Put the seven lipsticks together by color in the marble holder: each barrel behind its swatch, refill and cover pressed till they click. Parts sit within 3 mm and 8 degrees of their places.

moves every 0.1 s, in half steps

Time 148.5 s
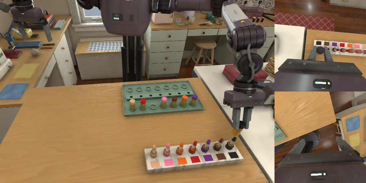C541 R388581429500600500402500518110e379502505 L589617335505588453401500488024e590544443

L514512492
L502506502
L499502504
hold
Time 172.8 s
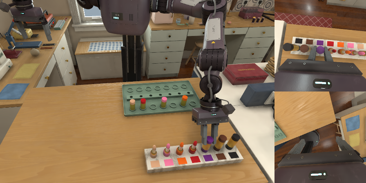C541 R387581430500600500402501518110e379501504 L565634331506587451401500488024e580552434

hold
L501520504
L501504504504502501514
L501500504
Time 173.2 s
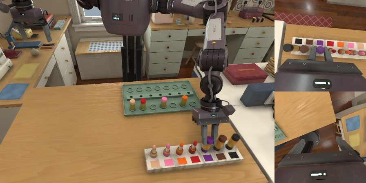C541 R388582428500600500402500518110e379502504 L565634331506587452401501489024e580552434

hold
hold
L499490506
L499470504
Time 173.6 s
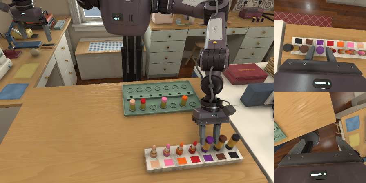C541 R388581429500600500402500518110e379502505 L565633331506588452401500489038e581552434

L497452506
L479442522
L461448545
L443476564
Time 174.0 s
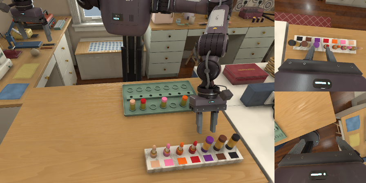C541 R388581429500600500402500518110e379502505 L559622337505587452401500489038e585547438

L430504576e516494513
L427516580e507496505
L427518580502498500503
L425518579
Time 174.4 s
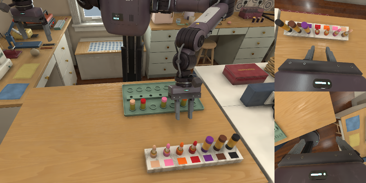C541 R388581429500600500402500518110e379502505 L543626355506588452401500488038e588546441

L425518579
L425518579
L425518579
L427518580e468498475
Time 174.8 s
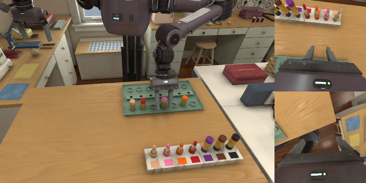C541 R388581429500600500402500518110e379502505 L527630372506588452401500488041e586547439

L428516578e461494472
L430516576
L433516572
L446512559
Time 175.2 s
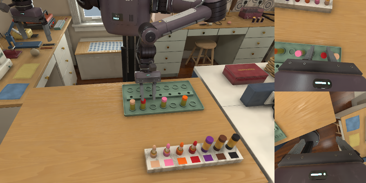C541 R388581429500600500402500518110e379502505 L511634388506588452401500488041e577547432

L464508540e459490480
L484504521e476490489
L496500507e491496496
hold
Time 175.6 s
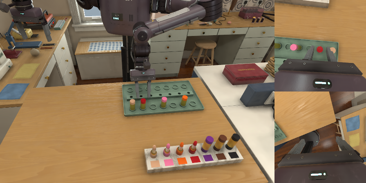C541 R388582429500600500402500518110e379502505 L508634391506588452401500488041e572545430

hold
hold
hold
L502500500
hold
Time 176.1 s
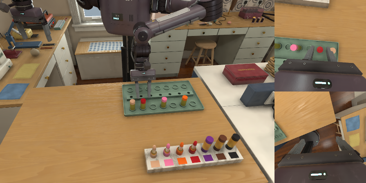C541 R388581429500600500402500518110e379502505 L508635391506588453401500488041e572545430

hold
hold
L502520500
L502540500
L502544502
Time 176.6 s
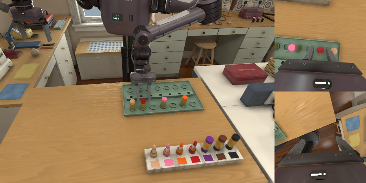C541 R388581429500600500402500518110e379502505 L508639391506588453401500488041e571547429

L502538502
L502522502
hold
hold
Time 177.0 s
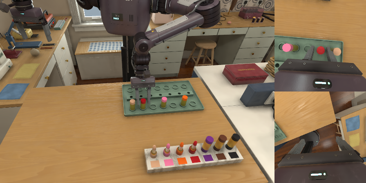C541 R388581429500600500402500518110e379502505 L508645391506588453401500488041e571550428

L500498502500502500460
L500498502500502500460
L502498502500500500460
hold
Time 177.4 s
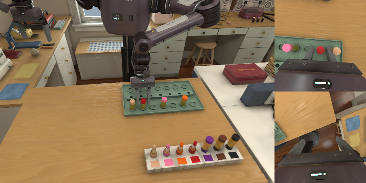C541 R388581429500600500402500518110e379502505 L508644391506588453401500489035e571550429

L502500502500500500465
hold
L502496500
L502480498
